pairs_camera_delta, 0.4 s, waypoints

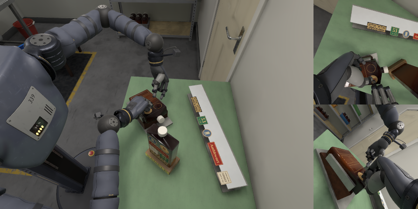R -44 24 738, 49 29 82, 30 -94 15, 0, tips 21 44 81, 18 44 123, 6 44 75, -10 40 66, -22 39 60. L 4 -40 748, -27 96 2, -52 -13 -84, 28, tips 16 -21 125, 14 -86 124, 6 -43 74, -10 -40 66, -21 -39 59. Camera 726, -3 -60 -80

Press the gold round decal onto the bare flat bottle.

R: position x=+5 y=+3 z=+6 rotation rx=+0.0 ry=+0.0 rz=-0.1 thumb thumb_x=+0 thumb_y=+0 thumb_z=+0 index index_x=-1 index_y=+2 index_z=+1 middle middle_x=+0 middle_y=+0 middle_z=+0 ring ring_x=+0 ring_y=-1 ring_z=+0 little little_x=+0 little_y=-1 little_z=+1 | L: position x=+43 y=-18 z=+5 rotation rx=+0.3 ry=-13.6 rz=-10.7 grip=-10 thumb thumb_x=-1 thumb_y=-2 thumb_z=+0 index index_x=+1 index_y=+15 index_z=+1 middle middle_x=+0 middle_y=+0 middle_z=+0 ring ring_x=+0 ring_y=+0 ring_z=+0 little little_x=+1 little_y=+0 little_z=-1
